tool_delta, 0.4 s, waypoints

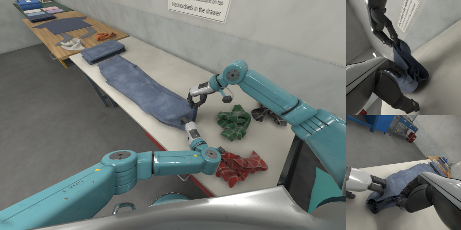R 107 422 384, 0 100 0, -93 0 37, 0, tips 17 45 122, 19 58 126, 4 53 123. L 71 525 315, -19 84 51, 29 54 -79, 78, tips 15 -1 125, 21 -93 126, 4 -94 125. Base. Head -8 52. Camera 1389, 0 79 62, 100 0 0

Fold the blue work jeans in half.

R500500499t502522489i500478490m501494497 L500495507500500500479t501489500i500507500m500507500 B500500500
